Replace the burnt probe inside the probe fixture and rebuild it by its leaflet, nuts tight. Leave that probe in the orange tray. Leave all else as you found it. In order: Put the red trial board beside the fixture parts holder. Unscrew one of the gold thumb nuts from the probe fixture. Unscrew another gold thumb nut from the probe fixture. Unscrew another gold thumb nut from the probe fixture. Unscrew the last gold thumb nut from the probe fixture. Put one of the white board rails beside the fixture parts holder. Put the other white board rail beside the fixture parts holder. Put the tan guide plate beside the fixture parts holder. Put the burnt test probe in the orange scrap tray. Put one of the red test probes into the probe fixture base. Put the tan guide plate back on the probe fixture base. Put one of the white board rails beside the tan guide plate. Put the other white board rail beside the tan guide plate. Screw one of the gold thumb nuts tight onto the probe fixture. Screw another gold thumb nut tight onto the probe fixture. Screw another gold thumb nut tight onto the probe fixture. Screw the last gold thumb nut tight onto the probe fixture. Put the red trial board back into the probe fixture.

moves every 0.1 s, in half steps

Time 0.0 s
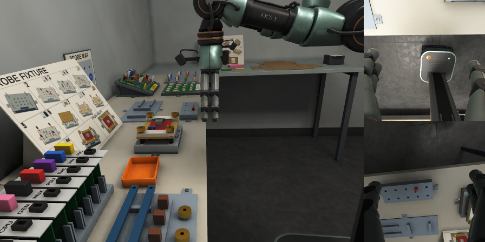C520 R529543489500600500484500401126t500425646i512574647m488574647e606499477 L515543400500600500516500599126t500575645i512426647m488426647e593500387

R502498500 L502498500
B500499503
B500496511
B501492523
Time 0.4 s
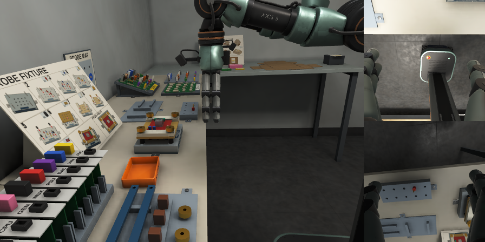C520 R528543487500600500486500401126t500425646i512574647m488574647e606499477 L516543398500600500514500599126t500575645i512426647m488426647e593500387

B501487534
B502483545
B502480554
B502478561
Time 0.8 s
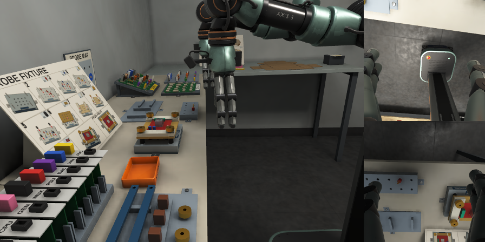C520 R520543478500600500501500400126t500425646i512574647m488574647e600499479 L521543388500600500500500600126t500575645i512426647m488426647e599500388

B503476568
B503474573
B504472579
B504472579
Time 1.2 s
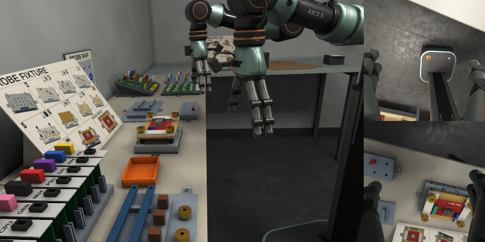C520 R512543461500600500523500403126t500425646i512574647m488574647e590499480 L533543374500600500477500597126t500575645i512426647m488426647e608500390

B504471581
B503472577
B503473574
B503475571
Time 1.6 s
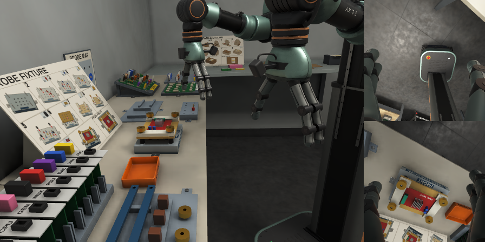C520 R507543443500600500544500410126t500425646i512574647m488574647e578499478 L547543363500600500456500590126t500575645i512426647m488426647e617500396

B503478564
B502481555
B502484545
B501487535
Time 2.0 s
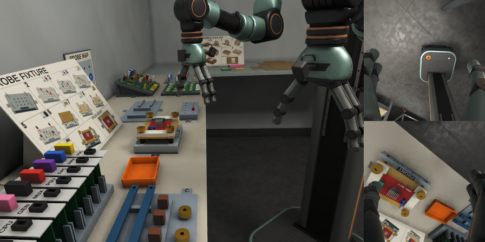C520 R506543430500600500556500417126t500425646i512574647m488574647e571499475 L557543357500600500444500583126t500575645i512426647m488426647e623500400

B501491525
B500495513
hold
hold
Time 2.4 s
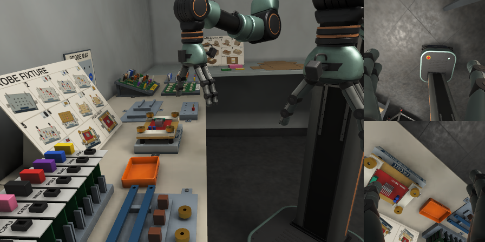C520 R506543427500600500560500420126t500425646i512574647m488574647e569499474 L561543356500600500440500580126t500575645i512426647m488426647e624500402

hold
hold
hold
hold
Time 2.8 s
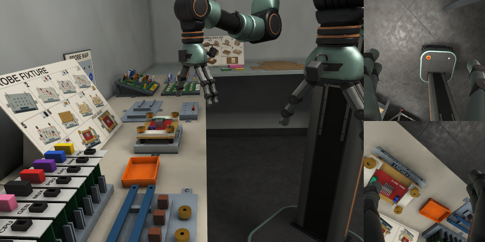C520 R506543427500600500560500420126t500425646i512574647m488574647e569499474 L561543355500600500440500580126t500575645i512426647m488426647e624500402

R502508502e498510498 L502508502e498510498
R502524502e498526498 L502524502e498526498
R502540502e498540500 L502540502e500540498
R502546500e498544500 L502546500e500544498
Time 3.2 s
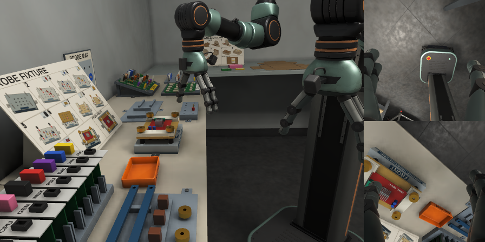C520 R507550427500600500560500420126t500425646i512574647m488574647e569504475 L561550356500600500440500580126t500575645i512426647m488426647e624505402

R502542500e498542498 L502544500e500542498
R502532502e498540498 L502534502e498540498
R500514502e496522499 L500514502e496522499
hold
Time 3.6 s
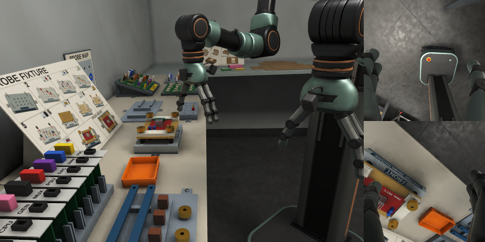C520 R506556427500600500560500420126t500425646i512574647m488574647e569512474 L561556355500600500440500580126t500575645i512426647m488426647e624512402

hold
hold
hold
R485498510500542500500t500502500i500498500m500498500
R466494516500584500500t500511500i500489500m500489500
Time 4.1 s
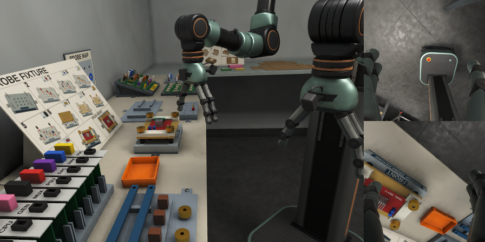C520 R505556427500600500551500414126t500425646i512573647m488573647e567512475 L561556355500600500440500580126t500575645i512426647m488426647e624512402

R454492522500606500500t500512500i500488500m500488500 L502498502
R455492524500610500500t500511500i500489500m500489500
R455492524500610500500t500508499i500490499m500490499
R454492522500612500500t500506500i500489500m500489500
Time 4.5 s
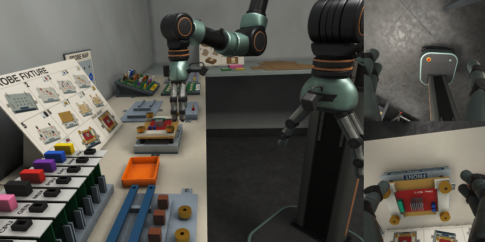C520 R497555431500600500485500401106t500438646i512561647m488561647e557511479 L561556355500600500440500580126t500575645i512426647m488426647e624512402

R456492522500612502500t500505500i500489500m500489500
R456492522500612502500t500506500i500488500m500488500
R454494522498612500500t500507500i500489500m500489500
R456498522498608500500t500508500i500489500m500489500
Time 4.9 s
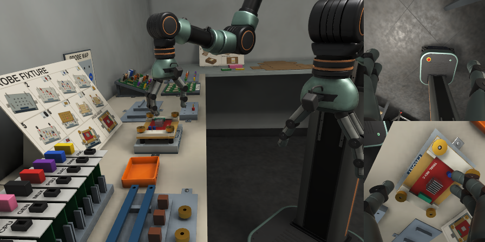C520 R485553436500600500412500452083t500446646i512546647m488546647e548508483 L561556355500600500440500580126t500575645i512426647m488426647e624512402

R460504521500600500500t500508500i500488500m500488500
R468510516500584500500t500509500i500488500m500488500
R483508508500550502500t500509500i500488500m500488500
R496502502500516502500t500509500i500495500m500495500
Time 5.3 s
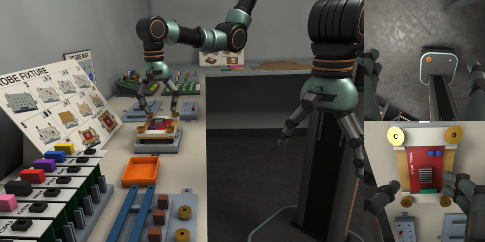C520 R478555439500600500400500509060t500456646i512533647m488533647e543506485 L561556356500600500440500580126t500575645i512426647m488426647e624512402

Rt500509500i500495500m500495500
Rt500512500i500496500m500496500
Rt500505500i500499500m500499500
Rt500508498i500492498m500492498
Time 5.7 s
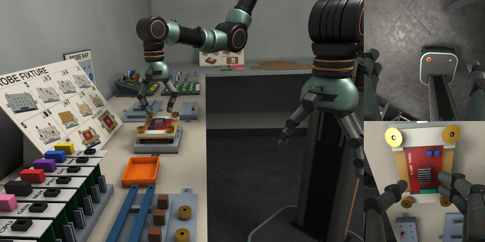C520 R478555439500600500400500509044t500467646i512528647m488528647e543506485 L561556355500600500440500580126t500575645i512426647m488426647e624512402

R502496502t500504500i500499500m500499500
R504496501t500508499i500494499m500494499
Rt500517495i500489497m500489497
Rt500501500i500502500m500502500
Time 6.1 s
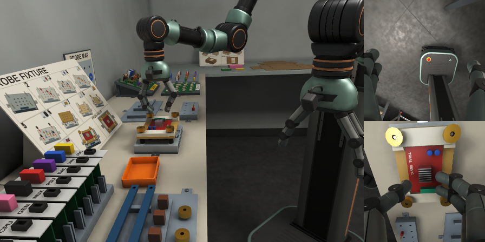C520 R478555439500600500400500509030t500475644i512522646m488522646e543506485 L561556355500600500440500580126t500575645i512426647m488426647e624512402

hold
Ri500508502m500508502
hold
R502510502
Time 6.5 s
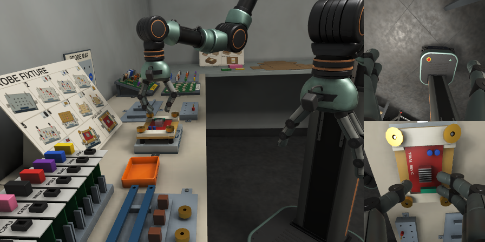C520 R478555439500600500400500509037t500473645i512526646m488526646e543506485 L561556355500600500440500580126t500575645i512426647m488426647e624512402

R502530500
R502544500
R500542500
R500530502
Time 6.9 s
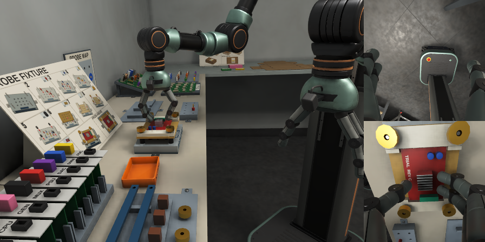C520 R478563439500600500400500509037t500472645i512527647m488527647e544507485 L561556355500600500440500580126t500575645i512426647m488426647e624512402

R502512502
hold
R502498500
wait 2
Rt500504500i500495500m500495500
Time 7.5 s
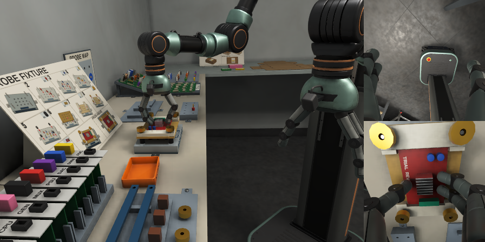C520 R478565439500600500400500509037t500472645i512527647m488527647e544507485 L561556355500600500440500580126t500575645i512426647m488426647e624512402

hold
Rt500504500i500495500m500495500
Rt500504500i500495500m500495500
Rt500504500i500495500m500495500
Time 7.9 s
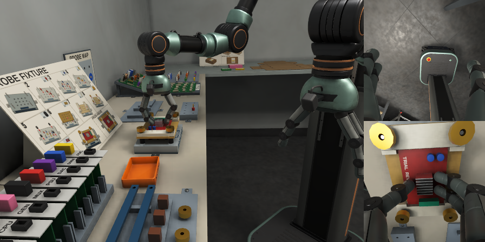C520 R478565439500600500400500509029t500476645i512522647m488522647e544507485 L561556355500600500440500580126t500575645i512426647m488426647e624512402

Rt500504500i500495500m500495500
Rt500504500i500495500m500495500
Rt500499500i500499500m500498500
Rt500505498i500496498m500496498
Rt500511496i500491497m500491497
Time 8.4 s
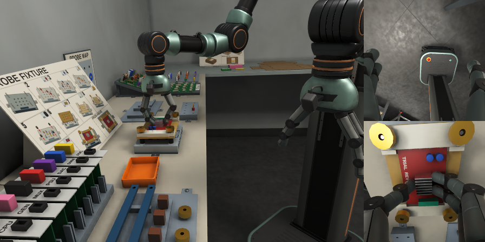C520 R478565439500600500400500509022t500479646i512518647m488518647e544507485 L561556355500600500440500580126t500575645i512426647m488426647e624512402

Rt500517493i500488495m500488495
Rt500515494
Rt500515494i500488496m500488496
hold
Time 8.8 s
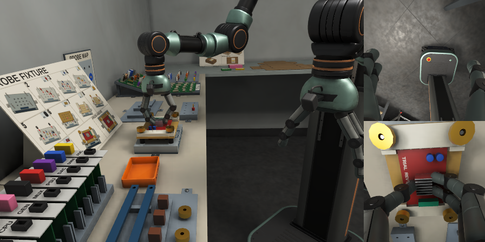C520 R478565439500600500400500509019t500481645i512517646m488517646e544507485 L561556355500600500440500580126t500575645i512426647m488426647e624512402

hold
R502484502
R502470502
R502464500
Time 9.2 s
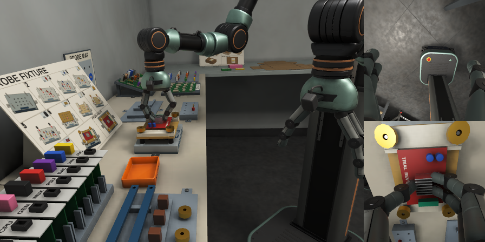C520 R478561439500600500400500509019t500481645i512517646m488517646e544507485 L561556355500600500440500580126t500575645i512426647m488426647e624512402

R502464504
R503462526
R503460554
R502478582
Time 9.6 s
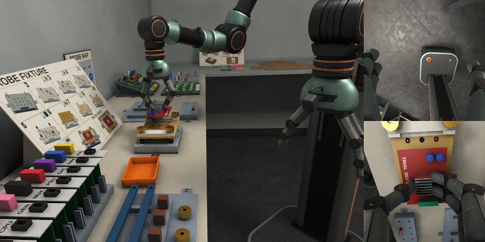C520 R478554446499600500400499509019t500481645i512517646m488517646e543507490 L561556355500600500440500580126t500575645i512426647m488426647e624512402

R502498598
R504510608
R502512609
R503516602
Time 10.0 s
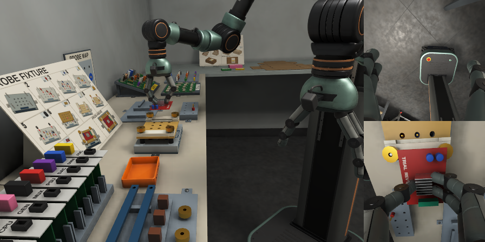C520 R478557469500600500400500509019t500481645i512517646m488517646e543508512 L561556356500600500440500580126t500575645i512426647m488426647e624512402

R503522602
R503542588
R503562568
R503574540
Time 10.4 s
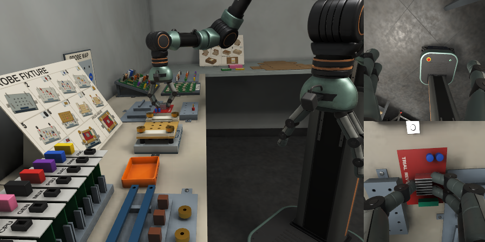C520 R478568487500600500400500509019t500481645i512517646m488517646e545504529 L561556356500600500440500580126t500575645i512426647m488426647e624512402

R504572516
R504548499
R502524498
R502514500
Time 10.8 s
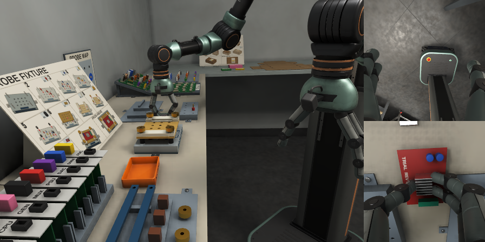C520 R478577487500600500400500509019t500481645i512517646m488517646e547506527 L561556355500600500440500580126t500575645i512426647m488426647e624512402

R502512502
hold
hold
hold
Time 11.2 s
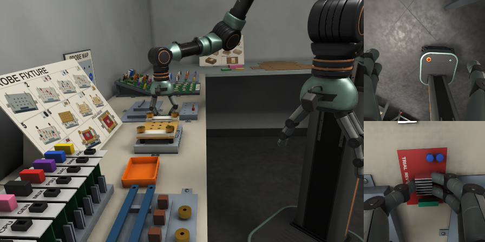C520 R478579487500600500400500509019t500481645i512517646m488517646e547506526 L561556356500600500440500580126t500575645i512426647m488426647e624512402

hold
R504498499
hold
R504496498
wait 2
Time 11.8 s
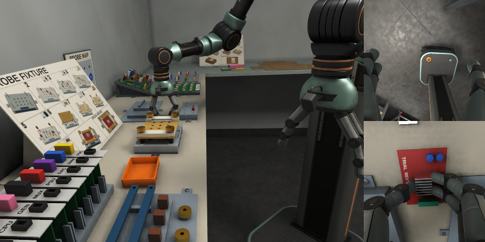C520 R479579487500600500400500509019t500481645i512517646m488517646e547506526 L561556356500600500440500580126t500575645i512426647m488426647e624512402

R502498500
Rt500511496i500491497m500491497
Rt500504499i500497499m500497499
Rt500499500i500501500m500501500
Rt500498500i500502500m500502500
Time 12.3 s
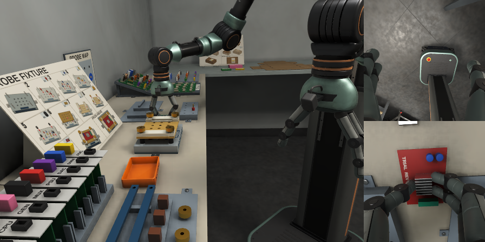C520 R479579487500600500400500509020t500480645i512517646m488517646e547506526 L561556356500600500440500580126t500575645i512426647m488426647e624512402

Rt500497500i500503500m500503500
Rt500496500i500504500m500504500
R502494502t500495500i500506500m500506500
R502480502t500497500
R504462498500504500500
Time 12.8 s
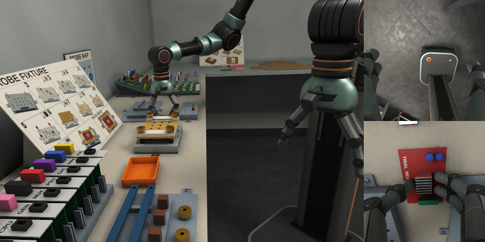C520 R479577487500600500400500509032t500475645i512524647m488524647e547506526 L561556356500600500440500580126t500575645i512426647m488426647e624512402

R506442487500524500500
R511432474500548500500
R517440460500576500500
R520454449500598500500
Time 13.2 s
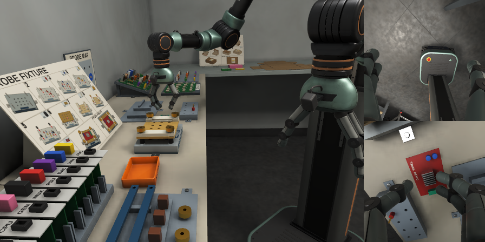C520 R480565482500600500409500542034t500474645i512525647m488525647e546505527 L561556356500600500440500580126t500575645i512426647m488426647e624512402

R523470443500608498500
R525476440500614498500
R525478440500616500500
R523478443500614500500
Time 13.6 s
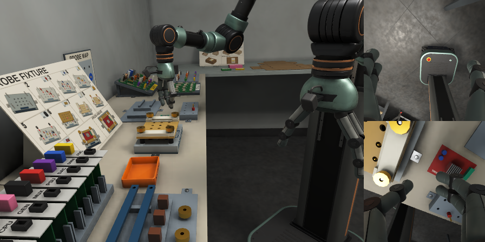C520 R484560471500600500458500591034t500474645i512525647m488525647e549509517 L561556355500600500440500580126t500575645i512426647m488426647e624512402

R523480443500616500500
R523484445500612500500
R521492447500602500500
R517502458500584500500
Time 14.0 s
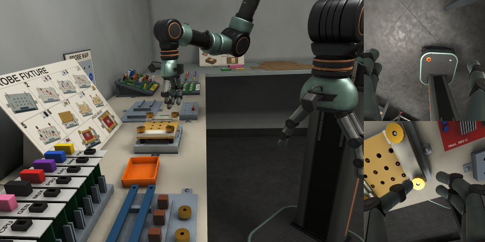C520 R489557458500600500546500589034t500474645i512525647m488525647e552512505 L561556356500600500440500580126t500575645i512426647m488426647e624512402

R513506474500554500500
R505500491500520500500
hold
hold
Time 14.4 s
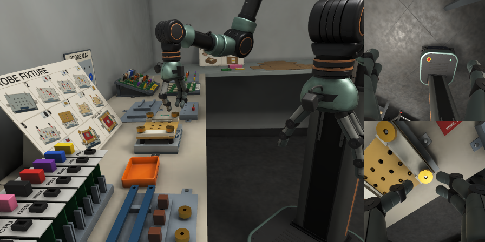C520 R490558454500600500566500575034t500474645i512525647m488525647e553513501 L561556355500600500440500580126t500575645i512426647m488426647e624512402

hold
hold
R502500502
hold
hold
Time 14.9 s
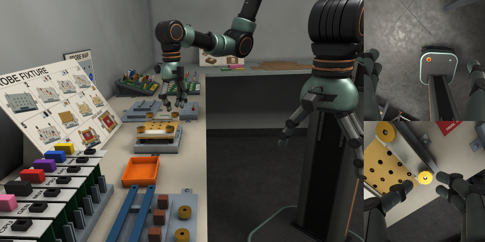C520 R490558454500600500566500575034t500474645i512525647m488525647e553513502 L561556355500600500440500580126t500575645i512426647m488426647e624512402

hold
R502522502
R500542502
R502532502
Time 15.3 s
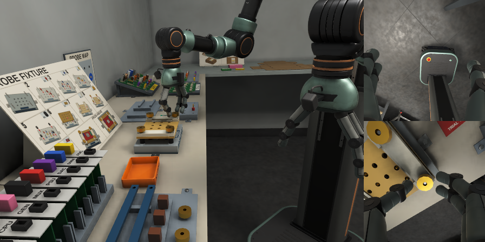C520 R490564455500600500566500575034t500474645i512525647m488525647e554513502 L561556355500600500440500580126t500575645i512426647m488426647e624512402

R502510500
R502500500
hold
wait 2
Rt500507500i500492500m500492500
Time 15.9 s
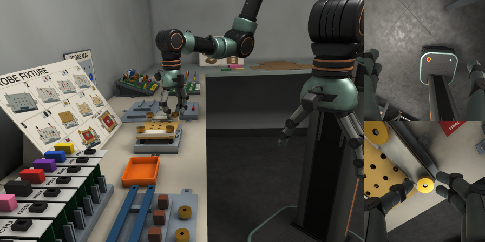C520 R490564455500600500566500575033t500474645i512525647m488525647e554513502 L561556356500600500440500580126t500575645i512426647m488426647e624512402

Rt500502500i500498500m500498500
Rt500510497i500492498m500492498
Rt500504500i500495500m500495500
R502496500500498500500t500503501
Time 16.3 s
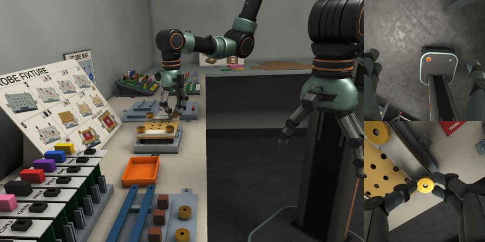C520 R490564454500600500566500575020t500481644i512518646m488518646e554513502 L561556355500600500440500580126t500575645i512426647m488426647e624512402

R504498499500496500500t500496502i500497501m500497501
R504498499500490500500t500501500i500499500m500499500
R502498500500476500500t500512495i500491496m500491496
R502498500500440500500t500521491i500485494m500485494
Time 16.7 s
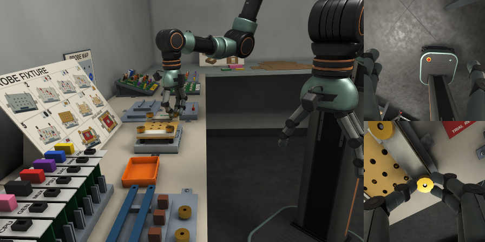C520 R490564454500600500555500584016t500482645i512516646m488515646e554513501 L561556356500600500440500580126t500575645i512426647m488426647e624512402

R502498500500406500500t500517493i500487495m500488495
R504496499500388500500t500516493m500487495
R504496501500388500500i500488496
R504496501498384500500
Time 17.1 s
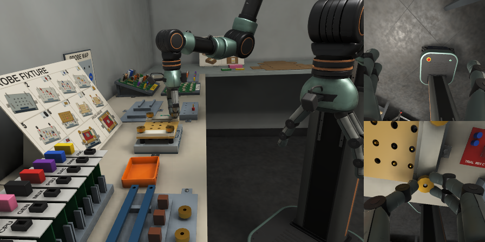C520 R491564454501600500477500597014t500483644i512515646m488515646e554513501 L561556355500600500440500580126t500575645i512426647m488426647e624512402

R504496501498384500500
R504496501500384502500t500517493i500487495m500487495
R504496501500384502500
R504496501500384500500
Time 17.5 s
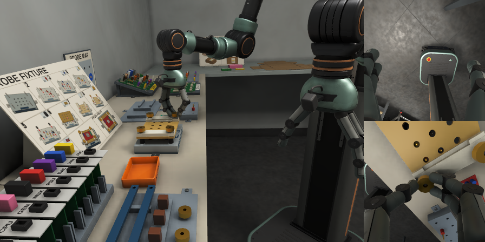C520 R491564455500600500412500547014t500483644i512515646m488515646e555513501 L561556355500600500440500580126t500575645i512426647m488426647e624512402

R502496502500384500500
R502496504500386500500t500518492i500486495m500486495
R502496504500384500500
R502498502500382500500
